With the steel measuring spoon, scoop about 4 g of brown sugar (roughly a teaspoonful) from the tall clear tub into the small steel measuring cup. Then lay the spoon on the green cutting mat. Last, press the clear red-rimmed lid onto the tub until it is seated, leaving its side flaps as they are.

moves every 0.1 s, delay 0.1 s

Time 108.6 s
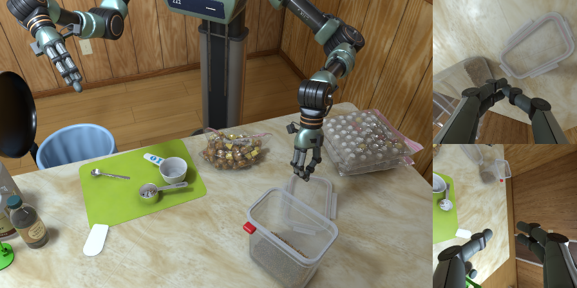C545 R415628435554553435518417447040t500470645i512528646m488528646e408641535 L565701425500595468591514540000t500504644i512496646m488494646e602646516

L519535531514534493500
L520534532514535494500
L520532531514533496500
L517526527512528497500
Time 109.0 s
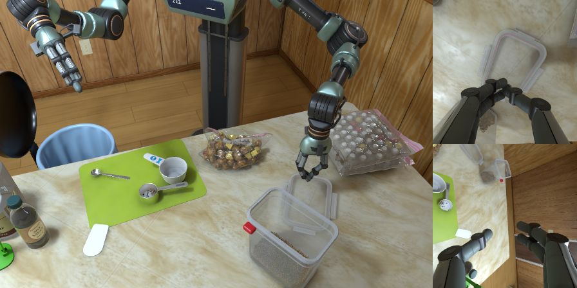C545 R415628435554553435518417447040t500470645i512528646m488528646e408641535 L573716438498599489600501494000t500504644i512496646m488494646e603647519

L512518520508520498500
L508511513505514499500
L503505508
hold
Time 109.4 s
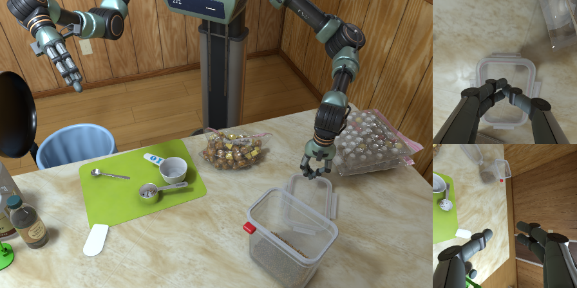C545 R415628435554553435518417447040t500470645i512528646m488528646e408641535 L578724445499600500595501468000t500504644i512496646m488494646e602650520

hold
L501497501500500500500
hold
L500498501
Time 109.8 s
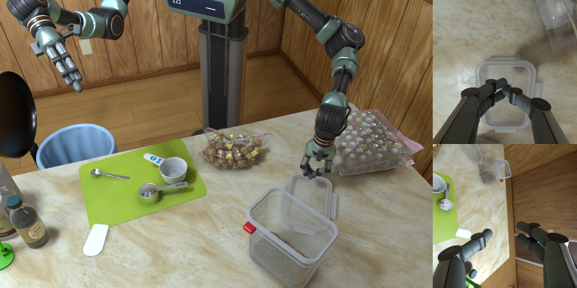C545 R415628435554553435518417447040t500470645i512528646m488528646e408641535 L578724445499600500595501468000t500504644i512496646m488494646e602649520

Lt500501500i500499500m500498500
Lt500518506i500485505m500482505
Lt500554505i500446505m500446504
Lt500580493i500416491m500426495
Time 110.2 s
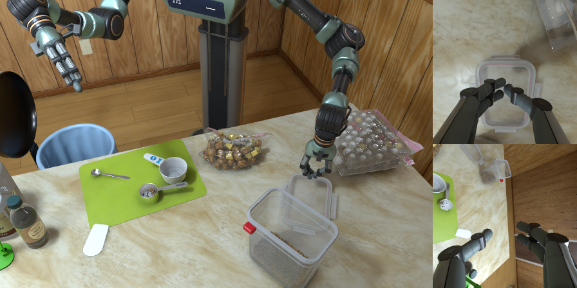C545 R415628435554553435518417447040t500470645i512528646m488528646e408641535 L578724445499600500595501468024t500521650i512481651m488478651e602649520

Lt500580478i500419480m500428485
Lt500551478i500449479m500448478
Lt500525483i500476484
Lt500510491i500489491m500485489
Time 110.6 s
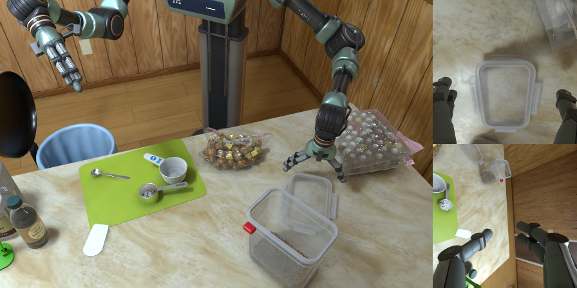C545 R415628435554553435518417447040t500470645i512528646m488528646e408641535 L578724445499600500595501468126t500596631i512404634m488405634e602649520

hold
Lm500496497
hold
L500500502t500495505i500506504m500506504
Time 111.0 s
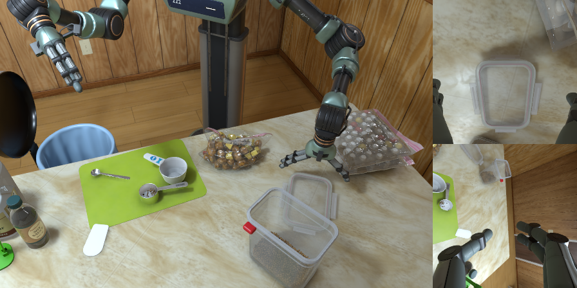C545 R415628435554553435518417447040t500470645i512528646m488528646e408641535 L578724445499600500595501468126t500602626i512398629m488398629e602649520

L500503502t500488510i500513508m500513508
L500508503t500488510i500513508
L501513503t500497502i500501500m500500499
L501517503500501500500t500492505i500504502m500504502
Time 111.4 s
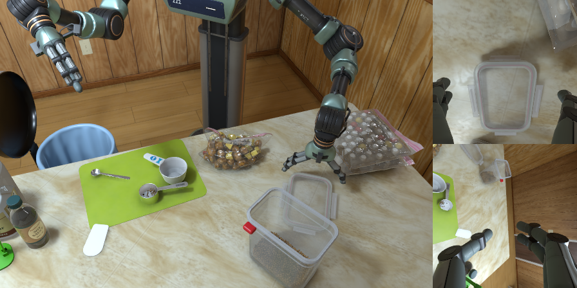C545 R415628435554553435518417447040t500470645i512528646m488528646e408641535 L578727446498600500595502468126t500591635i512410636m488409636e601652521

L501517503t500499501i500502501
L500515502t500493504i500508504m500509505
L500513502t500489506i500512506m500512506
L500510502t500486507i500512506m500512506
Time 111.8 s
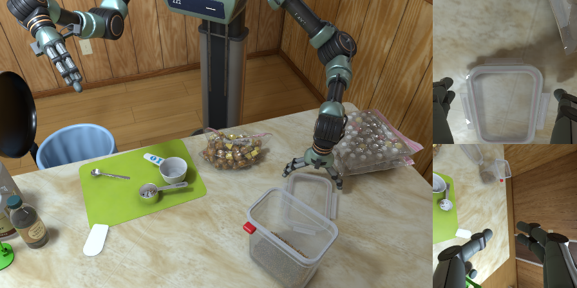C545 R415628435554553435518417447040t500470645i512528646m488528646e408641535 L579734446499600501594502467126t500585638i512415639m488415639e598658522

L500506502t500504498i500496499m500497499
L500502501i500493497
hold
L499500501
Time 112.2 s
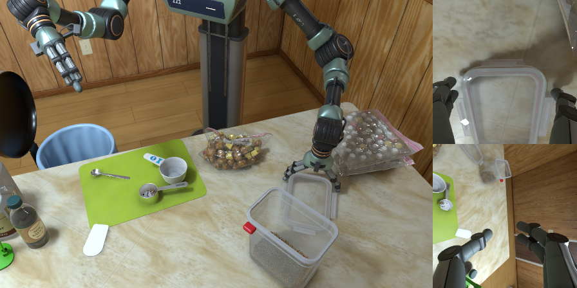C545 R415628435554553435518417447040t500470645i512528646m488528646e408641535 L579737446499600501594502467126t500588637i512413638m488413639e596659522

L499499501t500499501i500501501m500501501
Lt500490507i500510507m500510507
L500498501t500488508i500512508m500512508
Lt500497502i500503501m500503501
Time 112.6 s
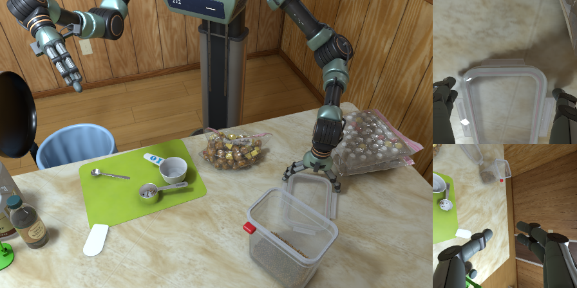C545 R415628435554553435518417447040t500470645i512528646m488528646e408641535 L579737446499600500594501467126t500582642i512419643m488419643e596659522

Lt500493503i500506503m500507503
Lt500487505i500510504m500510504
Lt500478507i500517506m500517506
hold
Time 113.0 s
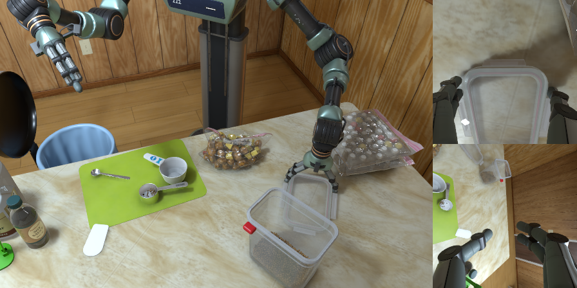C545 R415628435554553435518417447040t500470645i512528646m488528646e408641535 L579737446499600500594501467126t500578644i512423645m488422644e596659522

Lt500480506i500516505m500517506
Lm500517506
hold
Lt500482506i500513505m500516506
L499500500t500484505i500512504m500515505
L499501499t500485505i500511504m500513505
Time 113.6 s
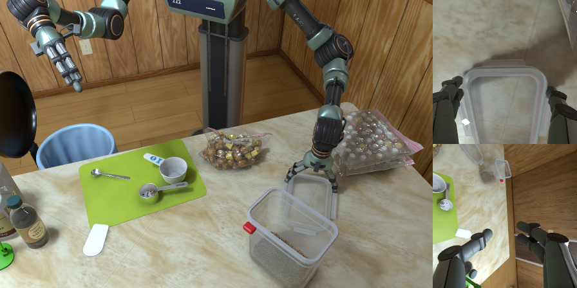C545 R415628435554553435518417447040t500470645i512528646m488528646e408641535 L579736446498600500594502467126t500577644i512423645m488422645e596659522

L498502497t500488504i500508503m500510503
L498502495t500492503i500506502m500507503
L498503494t500494502i500504501m500506502
L498503495t500495502i500502501m500505502
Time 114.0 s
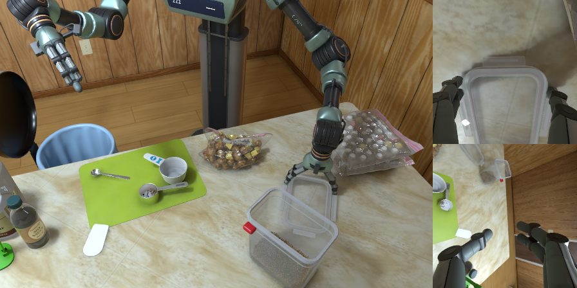C545 R415628435554553435518417447040t500470645i512528646m488528646e408641535 L578737444498600500594502467126t500578644i512423644m488422644e593661520

L498502496t500496502
L498500496t500493503i500504502m500507503
Lt500487505i500509504m500511504
L499500500
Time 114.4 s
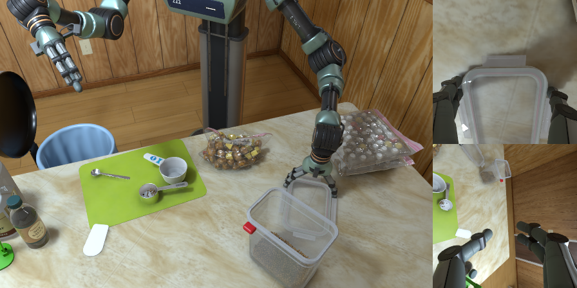C545 R415628436554553435518417447040t500470645i512528646m488528646e408641535 L577738442498600500594502467126t500578644i512423645m488422644e591663519

Lt500485506i500510504m500513505
L500500501t500486505
Lt500487505m500512505
L500499501t500488504i500508503m500511504
L500498501t500489504i500507503
L500495501t500491504m500510504
L500491501t500492503i500506502m500509503
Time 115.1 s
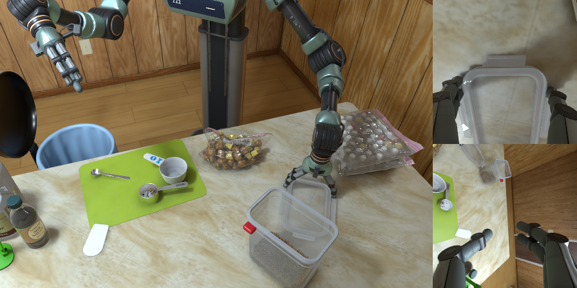C545 R415629435554553435518417447040t500470645i512528646m488528646e408641535 L578737442498600501594502467126t500578644i512423645m488422645e591663519

L500487502i500505502m500508503
L500484502t500493502i500504501m500506502
L500485502t500494502i500505502m500504502
L499489501t500505499i500498500m500496499
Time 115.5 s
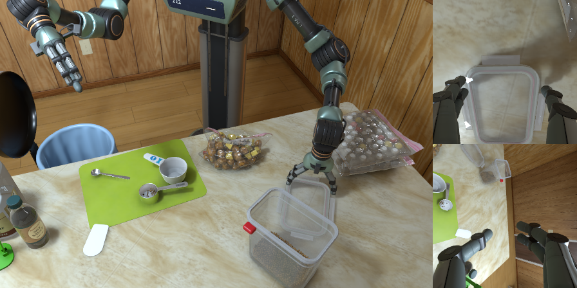C545 R415628435554553435518417447040t500470645i512528646m488528646e408641535 L578732442499600500595501467125t500571646i512428647m488429647e594660519

L500493501m500496499
Li500497499
hold
hold
